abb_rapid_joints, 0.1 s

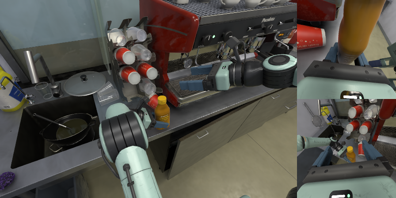R joints -9 -17 3 126 50 16 104, 370 -98 341, 74 52 -43, 56 -83 -4, 94. L joints -16 52 -19 79 60 73 56, 424 -52 61, -18 -87 -46, -98 13 15, 49. Torso joints 291. Camera 60 199 631, 65 -30 -70, -41 -91 1
T_ROB_R: MoveAbsJ [-9.2,-17.4,2.9,125.8,49.7,16.2,104.4], vmax, fine, tool0;
T_ROB_R: g_MoveTo 94.0;
T_ROB_L: MoveAbsJ [-15.6,52.2,-18.7,79.1,60.0,72.5,56.0], vmax, fine, tool0;
T_ROB_L: g_MoveTo 49.2;
Set_torso [291.3];

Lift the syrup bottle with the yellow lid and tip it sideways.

T_ROB_R: MoveAbsJ [-9.2,-17.5,2.9,125.9,49.7,16.2,104.4], vmax, fine, tool0;
T_ROB_L: MoveAbsJ [-14.5,50.1,-19.2,77.0,60.1,80.6,70.1], vmax, fine, tool0;
T_ROB_L: g_MoveTo 39.2;
